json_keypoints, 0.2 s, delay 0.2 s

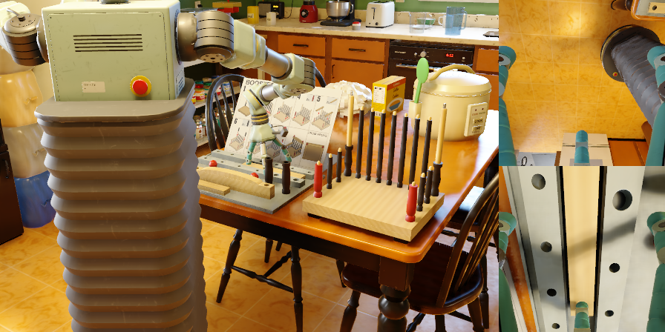R 497 -348 37, -10 -15 -98, -44 89 -9, 142, tips 0 -82 147, 71 41 147, -71 41 147. L 511 254 464, 0 0 -100, 0 -100 0, 142, tips 0 82 147, 71 -41 147, -71 -41 147. Base. Camera -1241 -328 712, 93 2 -36, 2 -100 -2
{"right": {"points": [508.8, -330.2, 154.7, 532.7, -420.8, 44.3, 461.6, -276.0, 29.0], "thumb": [0.0, -81.9, 146.6], "index": [70.9, 40.6, 147.0], "middle": [-71.1, 41.3, 146.8]}, "left": {"points": [511.3, 253.9, 584.4, 511.1, 172.9, 464.4, 511.1, 335.0, 464.4], "thumb": [0.0, 82.0, 146.6], "index": [71.1, -41.0, 146.5], "middle": [-71.1, -41.1, 146.5]}, "base": [0.0, 0.0, 0.000]}

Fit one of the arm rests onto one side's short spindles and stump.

{"right": {"points": [527.6, -302.5, 164.3, 537.6, -413.0, 71.3, 463.1, -272.9, 38.0], "thumb": [0.0, -82.3, 147.0], "index": [70.9, 40.5, 147.1], "middle": [-70.1, 40.2, 146.8]}, "left": {"points": [511.3, 254.0, 584.3, 511.2, 172.9, 464.3, 511.2, 335.0, 464.3]}}
